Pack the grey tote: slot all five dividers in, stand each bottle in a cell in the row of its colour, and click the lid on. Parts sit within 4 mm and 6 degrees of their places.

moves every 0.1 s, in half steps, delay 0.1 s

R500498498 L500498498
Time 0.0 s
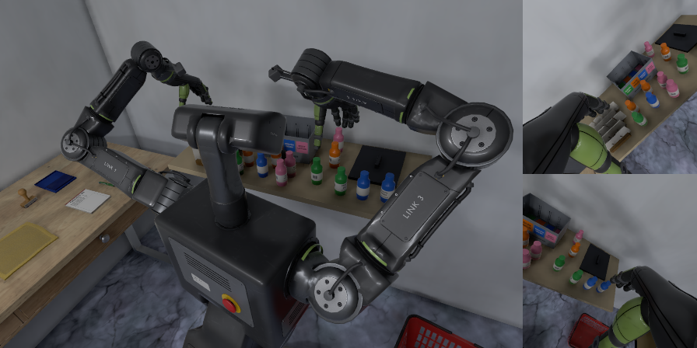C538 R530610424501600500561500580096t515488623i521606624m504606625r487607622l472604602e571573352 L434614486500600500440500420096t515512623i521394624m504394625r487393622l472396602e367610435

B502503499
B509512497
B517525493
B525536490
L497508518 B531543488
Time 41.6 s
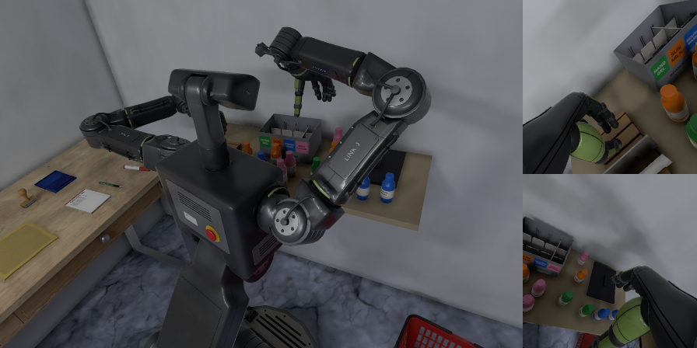C538 R522610464501600499566500575096t515488623i521606624m504606625r487607622l472604602e557573390 L431669538503600505449506414014t515468625i524438625m507438625r490460566l479461560e351623476

L466536497498482502500
L490526498
hold
hold
hold
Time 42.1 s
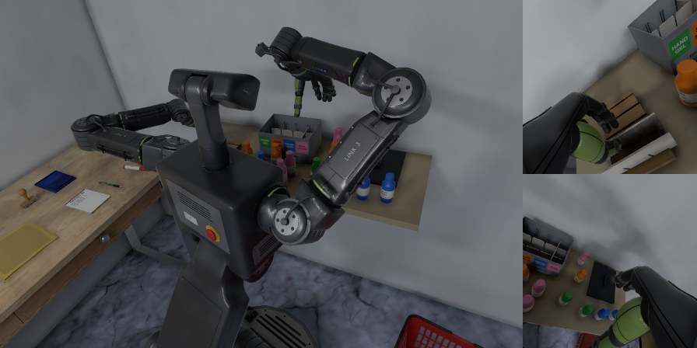C538 R523610465501600499566500575096t515488623i521606624m504606625r487607622l472604602e557574390 L427675538502600504456505410014t515468625i524438625m507438625r490460566l479461560e350622473

L502512498
L502528500502500500500t500497500i500501500m500501500
L502534500t500498500i500502500m500502500
L502528500t500494500i500505500m500505500
L500516500t500494500i500505500m500505500
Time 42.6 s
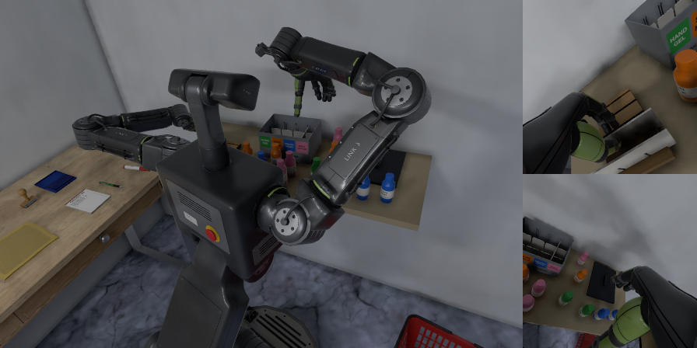C538 R522610465501600499566500575096t515488623i521606624m504606625r487607622l472604602e557573390 L427681538502600505456505410010t515465625i524441626m507441625r490460566l479461560e351622474

L500504498t500494500i500506500m500506500
Lt500494500i500506500m500506500
L502492498i500506500m500506500
L502472498t500493498i499502499m499501499r500500499l500500499
L502446500500502500500t500492497m499501498r500500497l500500498
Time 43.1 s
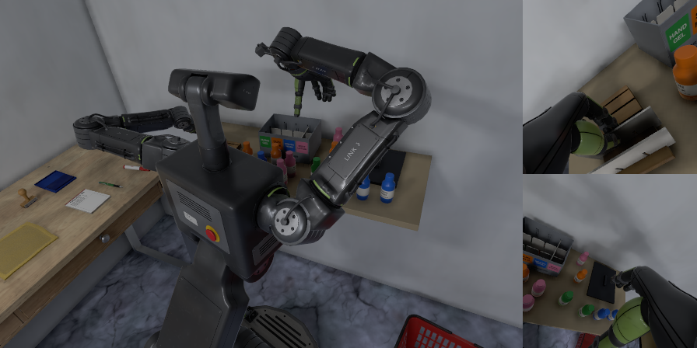C538 R522610465501600499566500575096t515488623i521606624m504606625r487607622l472604602e557573390 L427680539502600505456506410000t515461626i525447626m507446627r490460566l479461559e351621474

L506414499500504500500l500500497
L516392501500508500500r500500497e502510511
L546394503500524500500t501495498m500503498r500500497l500499498e517520545
L578410506500542500500e538526581
L606442509500556500500
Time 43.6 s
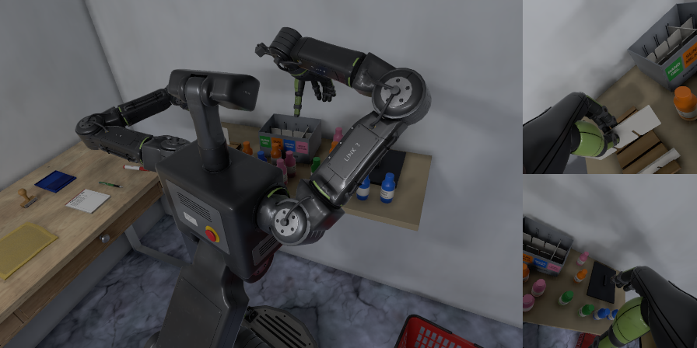C538 R522610464501600499566500575096t515488623i521606624m504606625r487607622l472604602e557574390 L433657539503600505445506417000t515460625i524445626m506445625r491460562l479461556e352623478

L622468511500564498500m500502499r499499499l500499498
L626484512502568498500
L626486512502568498500
L628486510503568496500
L628488510501568496500
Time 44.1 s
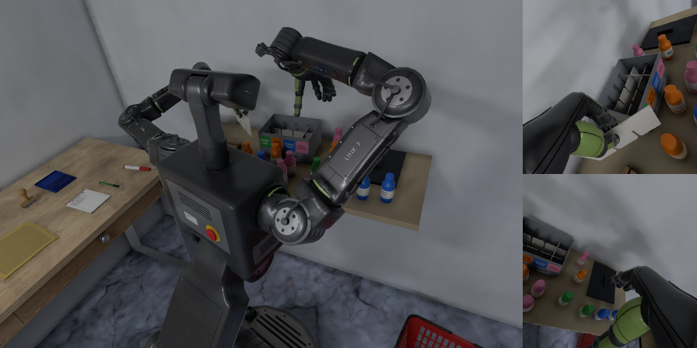C538 R523610465501600499566500575096t515488623i521606624m504606625r487607622l472604602e557574390 L466650543506600502407507463000t515460625i524445626m506445625r490459560l478459554e373632506

L626488510500568498500e639514569
L626488510502568498500
L624486510503566496500
L614490508503560496500
L582502505503544496500
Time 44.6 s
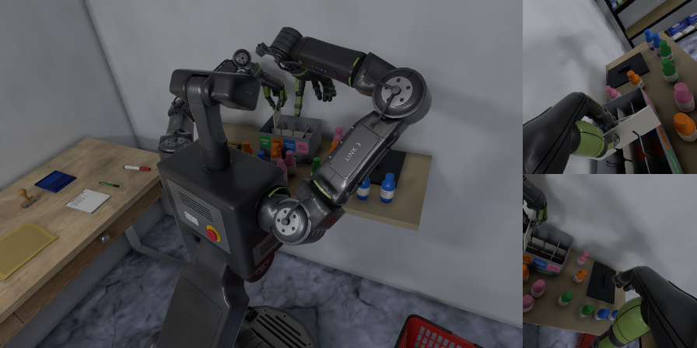C538 R523610465501600499566500575096t515488623i521606624m504606625r487607622l472604602e557574390 L503648547508600497405509530000t515460625i524445626m506445625r490459560l478459554e420635524

L546514501502526498500
L518512501502512498500
hold
hold
Li499503498r500499499
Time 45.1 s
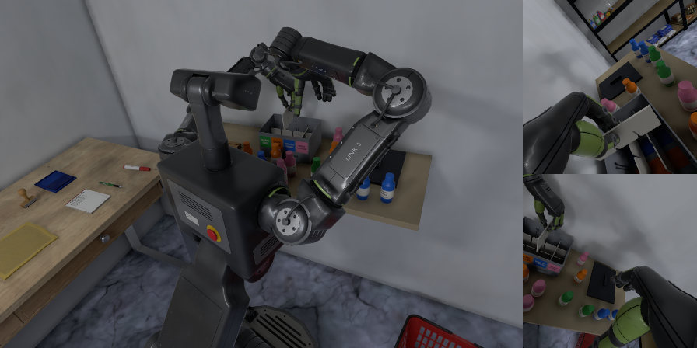C538 R522610465501600499566500575096t515488623i521606624m504606625r487607622l472604602e557573390 L509650547509600496410510542000t515460625i524445626m506445625r490459560l478459554e429634524

L500500498
L498508500497500506500
L496516499494500509500
L498520498
L498524498
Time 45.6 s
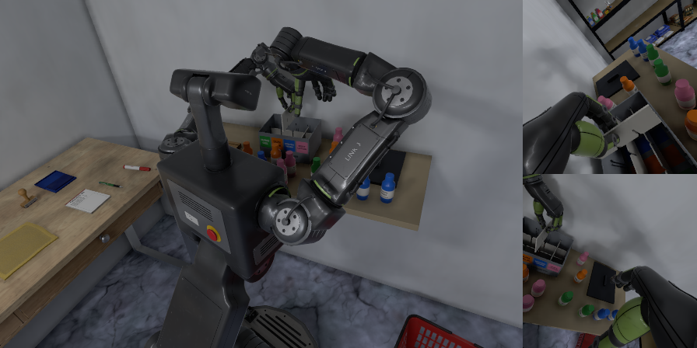C538 R523610465501600499566500575096t515488623i521606624m504606625r487607622l472604602e557574390 L509654548505600494409507541000t515460624i524445625m506445625r490458559l478459554e430635524

L498526498
L501526496500500500500
L501526496
L501524496
L500522498
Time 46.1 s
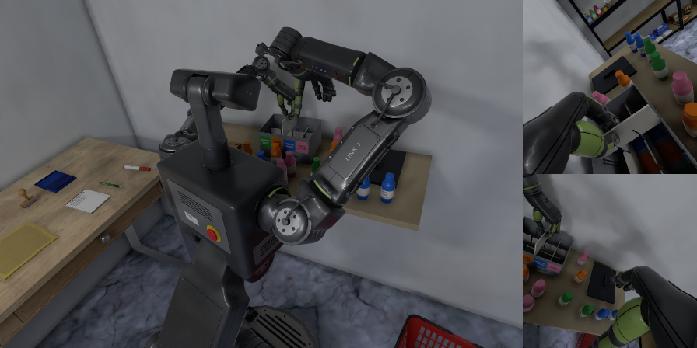C538 R523610465501600499566500575096t515488623i521606624m504606625r487607622l472604602e557574390 L509661548505600494409507541000t515460624i524445625m506445625r490458559l478459554e429639523

L500522498
L499522496
L499522496
L500512498
hold
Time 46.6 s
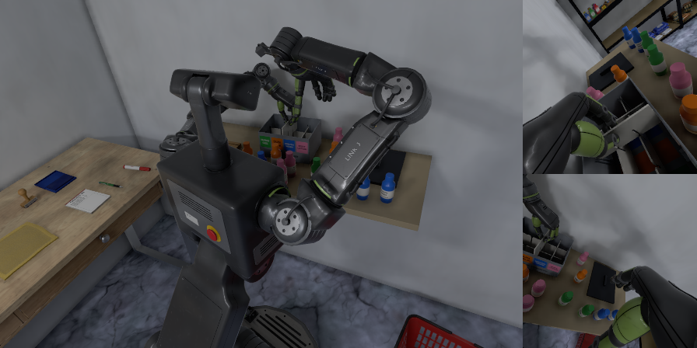C538 R523610465501600499566500575096t515488623i521606624m504606625r487607622l472604602e557574390 L508667548505600494409507542000t515459624i524445625m506445625r490458559l478459554e428642523

hold
L500500498
L500502498
L500520498e496504499
L500538498e496512499
L500552498e494522497
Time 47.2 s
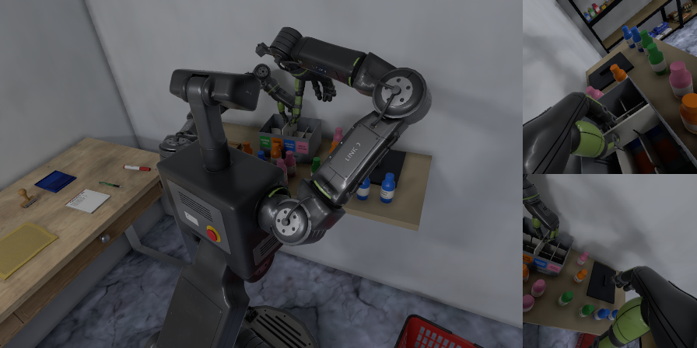C538 R523610465501600499566500575096t515488623i521606624m504606625r487607622l472604602e557573390 L509670548505600494409507541000t516459624i524445625m506445625r490458559l478459554e427643523

L500556498t499495498i500502500e495526495
L498552498
L499556496t499495499i500501500m500501500
L501532496t501499500i500501499m500501500
Lt502501500i500499499m500499500r500500499
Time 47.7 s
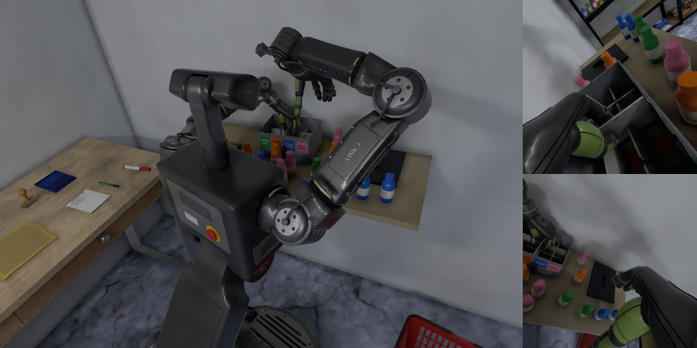C538 R523610465501600499566500575096t515488623i521606624m504606625r487607622l472604602e557573390 L509682548505600494409507542000t514460624i524445625m506445625r490458559l478459554e426648522

Lt502503500i500497500m500497500r500500499
Lt501504500i500495500m500495500
Lt500504500m500496500
Lt500504500i500499500r500500502l500501502
Lt500502500i500500501l501502503
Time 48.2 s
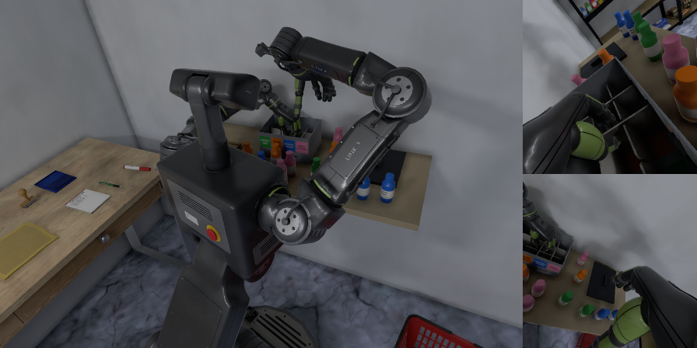C538 R523610465501600499566500575096t515488623i521606624m504606625r487607622l472604602e557573390 L508684548505600494409507541009t516464625i524441625m507441625r490458558l478459554e425649522

Li500500501r500503504
Lr500502504l501501503
hold
Lr500500502
Lt499500500r500500502l500500501
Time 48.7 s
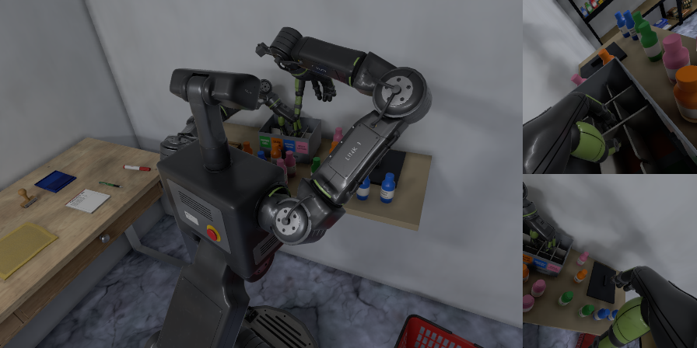C538 R523610465501600499566500575096t515488623i521606624m504606625r487607622l472604602e557573390 L509684548505600494409507542011t515467625i524440626m507440625r490460564l479462558e426649522

Lr500500502
L500492498l500499501
L500470498
L501442496
L497410495
L487394494500494500500t500502500i500498500m500498500
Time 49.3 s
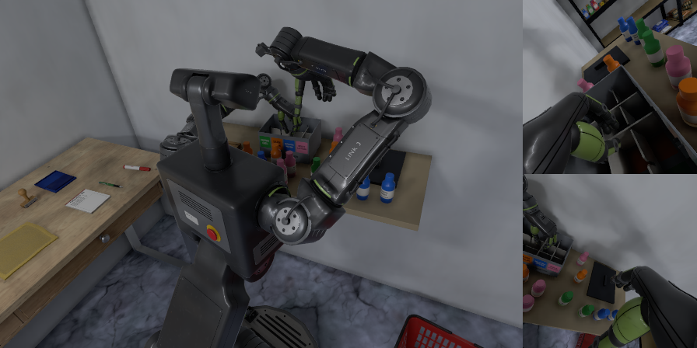C538 R523610465501600499566500575096t515488623i521606624m504606625r487607622l472604602e557573390 L508673548505600494409507542011t515467625i524440626m507440625r490460566l479461559e426645523

L451420488500474500500e437470504
L412466480500456502500e374490492
L384498475500442502500
L373510471502436500500
L373516470502434500500
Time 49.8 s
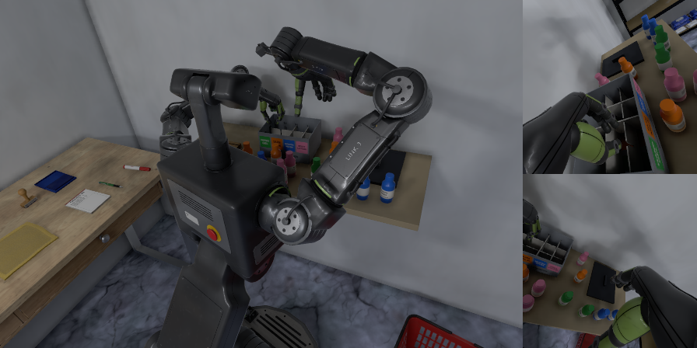C538 R522610465501600499566500575096t515488623i521606624m504606625r487607622l472604602e557573390 L489663544506600497400506508015t515468625i524438626m507438625r490460566l479461559e404641521

L376516468500434502500
L377516468500436502500
L375516470500434502500
L371516469500432502500
L371514471500434502500e421436376
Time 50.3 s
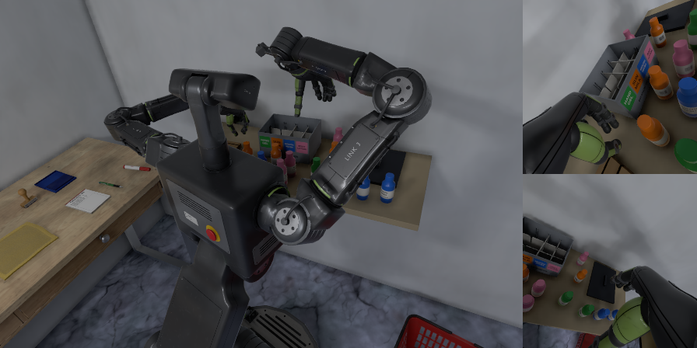C538 R523610465501600499566500575096t515488623i521606624m504606625r487607622l472604602e557574390 L455668537505600502415506448015t515469625i524438626m507438625r490460566l479461559e365629497

L377514472500436502500
L380514475500436502500
L406520479500450502500
L443524487500468502500
L475520494500484502500
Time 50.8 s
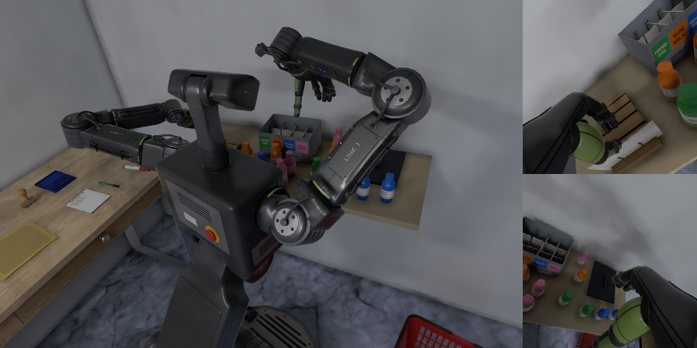C538 R522610464501600499566500575096t515488623i521606624m504606625r487607622l472604602e557574390 L424673530503600505454506411015t515469625i524438626m507438625r490460566l479461559e349614464

hold
hold
hold
L502512500
L504528503t500497500i500502500
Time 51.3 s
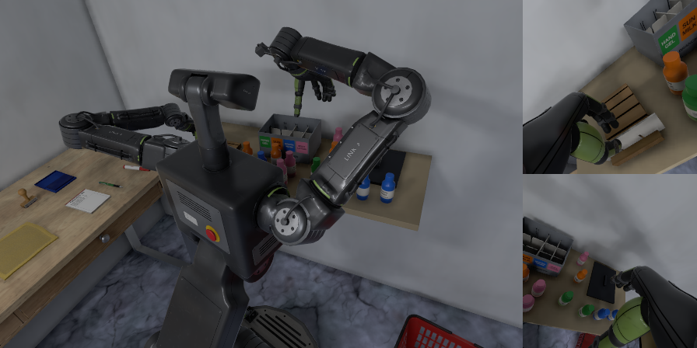C538 R522610465501600499566500575096t515488623i521606624m504606625r487607622l472604602e557574390 L423675530502600505456505410015t515469625i524438626m507438625r490460566l479461559e349613463

L503534505500502500500t500498500m500502500
L503528505t500493500i500506500m500505500
L502516500t500494500i500506500
Lt500494500i500507500m500505500
Lt500494499i500506499m500505500
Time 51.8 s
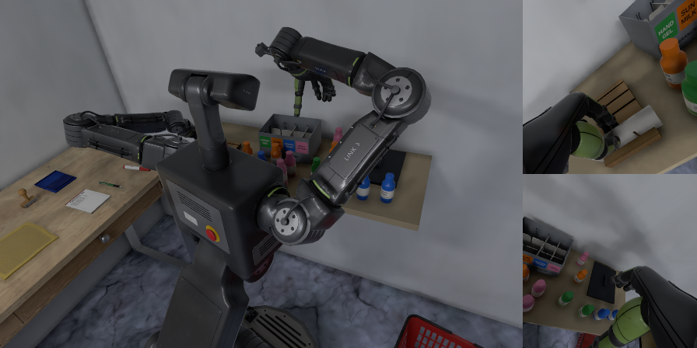C538 R522610465501600499566500575096t515488623i521606624m504606625r487607622l472604602e557574390 L423682531502600505455505411004t515462625i524444626m507443625r490460566l479461559e349615467

L502494498t500496499i499504499m500505500
L502474500m500501500
L502450500t501492498i499504499m499501499r500499499l500500499
L504420501500502500500r500500498l500500497e498496486
L516400503500510500500m500502499r500500497
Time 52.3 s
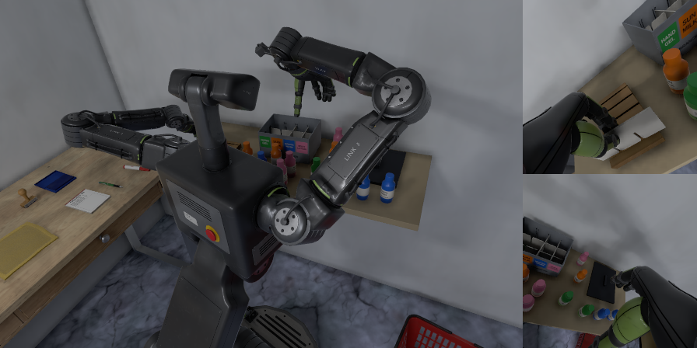C538 R522610465501600499566500575096t515488623i521606624m504606625r487607622l472604602e557574390 L423672531502600505455505411000t514460625i524447626m506445626r490460565l478461558e349613464

L549406512500530500500i499504498m500503498r500500497
L582428521500548500500l501499498
L604454531500560498500
L614468535500566498500i499504499r500499498l500499498
L614474533502568498500
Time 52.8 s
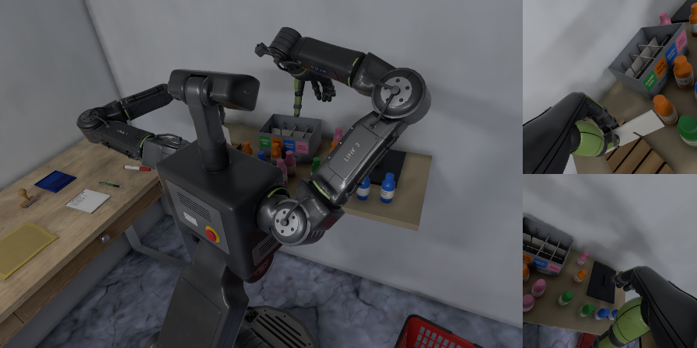C538 R522610465501600499566500575096t515488623i521606624m504606625r487607622l472604602e557574390 L444655538505600503421506438000t514460625i524447626m506445625r490460561l479460555e357622487

L615474531503570496500
L615472529503568496500
L615472529502568498500e641558604
L615472531502568498500e652532585
L615474531502568498500e660508566
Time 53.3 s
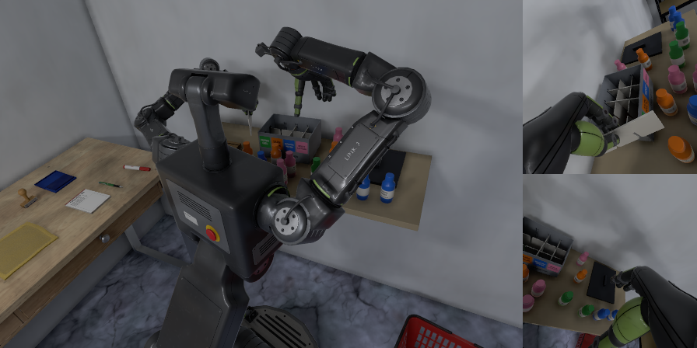C538 R523610465501600499566500575096t515488623i521606624m504606625r487607622l472604602e557573390 L472649546508600500401508492000t514460625i524447626m506445625r490459560l478460554e383637513

L611480530503566496500
L601488526503558496500
L568510515502540498500
L534526505502520500500
L506520501
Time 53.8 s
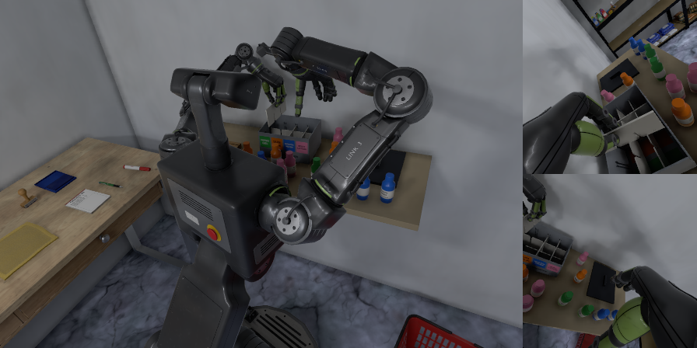C538 R523610465501600499566500575096t515488623i521606624m504606625r487607622l472604602e557573390 L497648552508600496409509540000t514460625i524447626m506445625r490459560l478460554e422636524

L498506500500500498500
hold
hold
L503504496501486506500
L501510496502476511500
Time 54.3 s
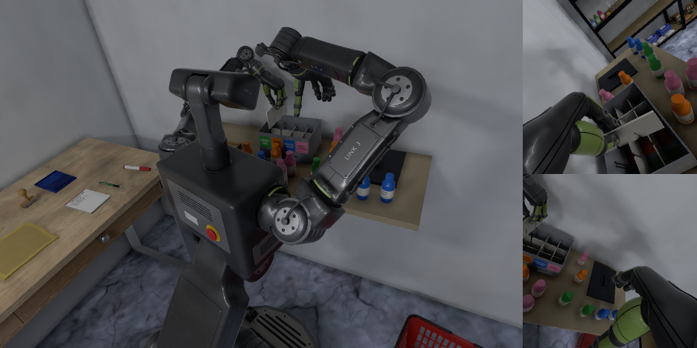C538 R522610465501600499566500575096t515488623i521606624m504606625r487607622l472604602e557573390 L497651553508600496409509540000t514460625i524447626m506445625r490459560l478460554e423637524

L497510495501482506500
L497506495
L498512498500498500500
L502520498
L503526496
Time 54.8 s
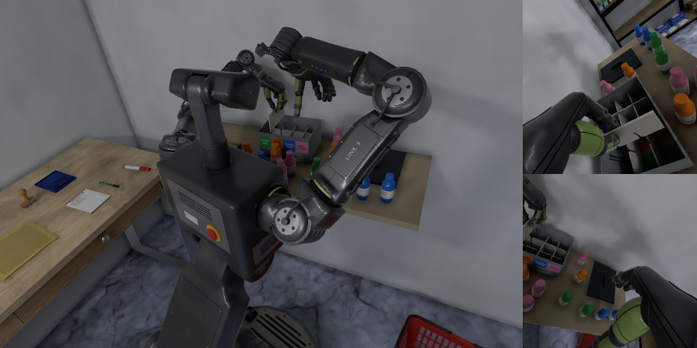C538 R522610465501600499566500575096t515488623i521606624m504606625r487607622l472604602e557573390 L496655553504600497405505530000t514460625i524447626m506445625r490459560l478460554e420639523

L501526496
L499526496
L499522496
L501522496
L500520498
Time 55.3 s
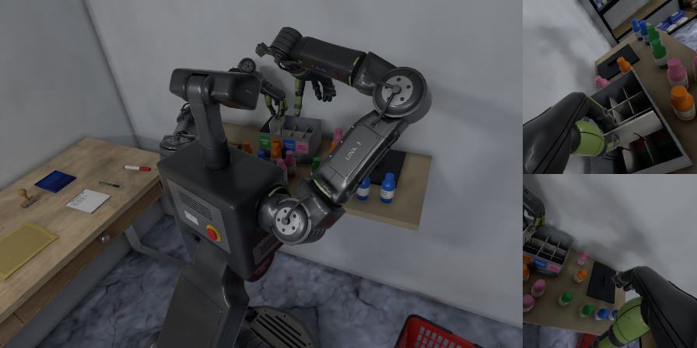C538 R523610465501600499566500575096t515488623i521606624m504606625r487607622l472604602e557573390 L497663553504600497405505530000t514460625i524447626m506445625r490459560l478460554e418644523

L500522498
L500522498
L501514496
L499502496
hold
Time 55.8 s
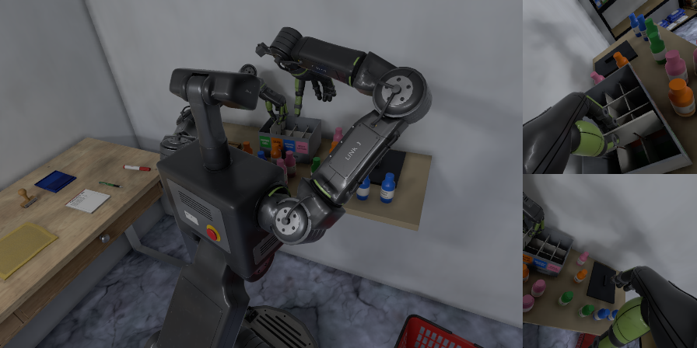C538 R523610465501600499566500575096t515488623i521606624m504606625r487607622l472604602e557573390 L497668553504600497405505530000t514460625i524447626m506445625r490459560l478460554e417646522

hold
hold
hold
L500518498502500502500
L503538496501500504500
L501550496501500504500
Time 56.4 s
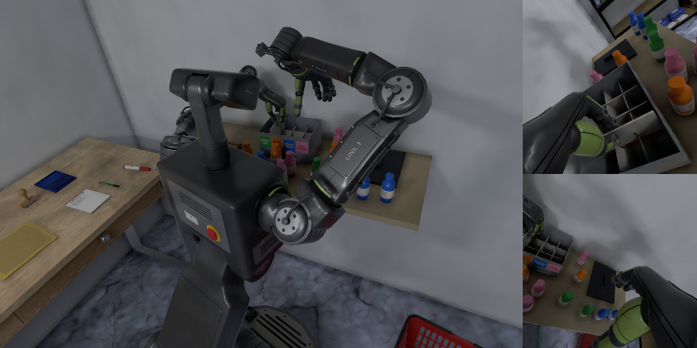C538 R523610465501600499566500575096t515488623i521606624m504606625r487607622l472604602e557573390 L496670553503600498405504530000t514460625i524447626m506445625r490459560l478460554e417646522

L501550496501500504500e496514497
L500548498501500504500e496510497
L500540498t501494498i499503499m500502499
L501522496502500502500t500498500i500501500m500501500
Lt500501500i500499500m500499500
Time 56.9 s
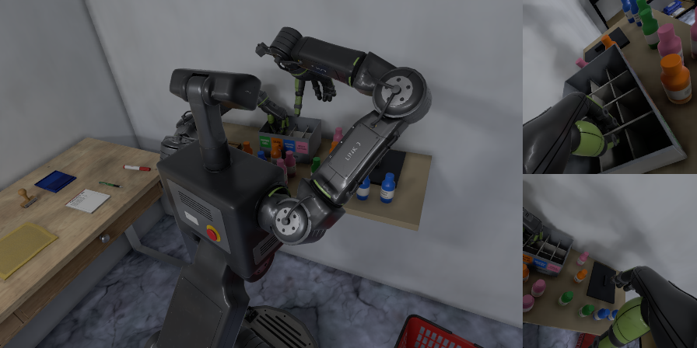C538 R523610465501600499566500575096t515488623i521606624m504606625r487607622l472604602e557573390 L496683553500600498405500530000t514460625i524447626m506445625r490459560l478460554e416650521

Lt500503500i500497500m500497500
Lt500505500i500495500m500494500
Lt501507499i499492499m500493500r500500502l500500502
Lt501504499i499494499m500498500
Li499497499l500500503
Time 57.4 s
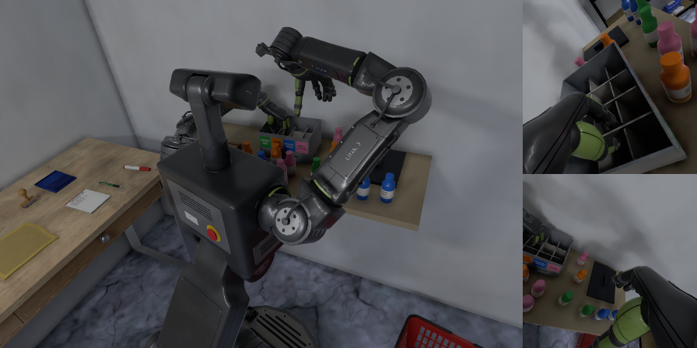C538 R523610465501600499566500575096t515488623i521606624m504606625r487607622l472604602e557573390 L497683553499600499405500530013t515467625i524440625m506438625r490459562l478460556e416651521

Lr500500502
Lr500500502
Lr500500502l500500501
Lr500500502
hold
L500494498l501501501
L500476498r500501501
L501452496
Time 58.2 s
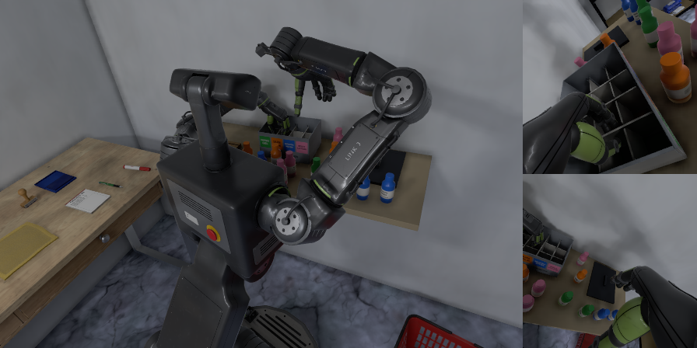C538 R523610465501600499566500575096t515488623i521606624m504606625r487607622l472604602e557573390 L496683553499600499405500530013t515467624i523439625m506440625r490459565l478460558e416650521

L501426496l500501501
L501416496
L498424498
L498446498
L500472498
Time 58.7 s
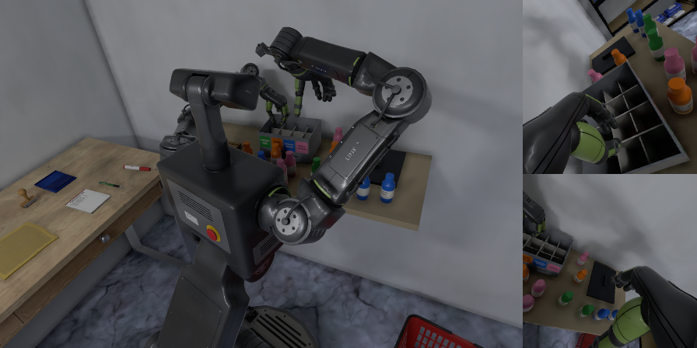C538 R523610465501600499566500575096t515488623i521606624m504606625r487607622l472604602e557573390 L496665553500600499405500530013t515467624i523439625m506440625r490460566l478461560e419643523

hold
L501498496
hold
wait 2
Lt500501500i501498501
Lt500510502i500487503m499507494
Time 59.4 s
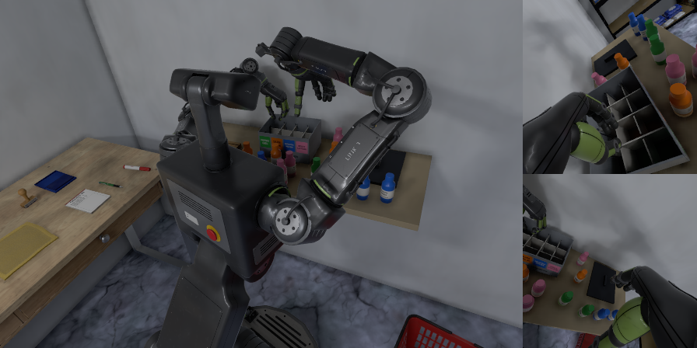C538 R523610465501600499566500575096t515488623i521606624m504606625r487607622l472604602e557573390 L497663553500600499405500530013t515467624i523439625m506440625r490460566l478461560e419642523

Lt500526503i497471503m499518476
Lt500537500i493463499m500517460
Lt500535497i494469496m501508460
Li494483496m501500476
Lm500500491
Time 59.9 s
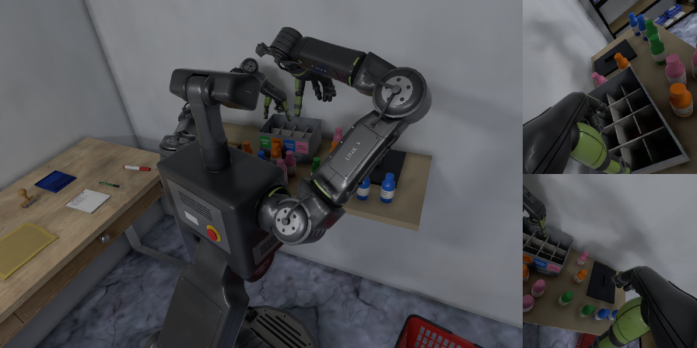C538 R523610465501600499566500575096t515488623i521606624m504606625r487607622l472604602e557573390 L497663553500600499405500530063t515506625i518398625m506458581r490460566l478461560e419642523

Li498498499m500499496
Lm500499497
hold
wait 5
R519506481 L510498477504498499500t500496501i500504501
R541516460 L522500451509498497500t500484502i500517502
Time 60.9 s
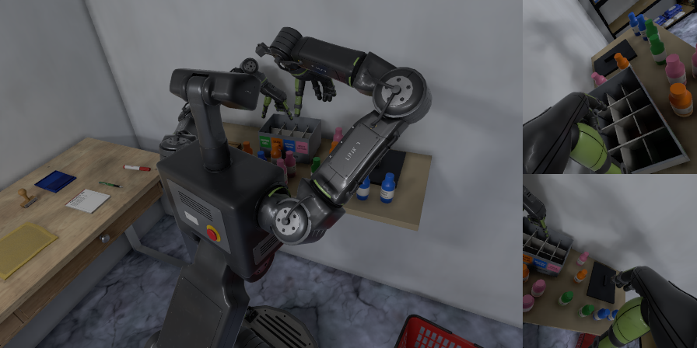C538 R523610465501600499566500575096t515488623i521606624m504606625r487607622l472604602e558574389 L497663553500600499405500530071t515512623i515394624m506456574r490460566l478461560e419643523

R569526438 L535502423515496496500t500484501i500517501
R587532423e559550412 L544502402519494497500t500488500i500513500e484508497
R595536414e555562397 L550504389519494495500t500491500i500511500
R595538414e547572394 L551502387519494495500t500488500i500513500
R595540416500500500500e538582393 L550506389521492495500t500496500i500502500
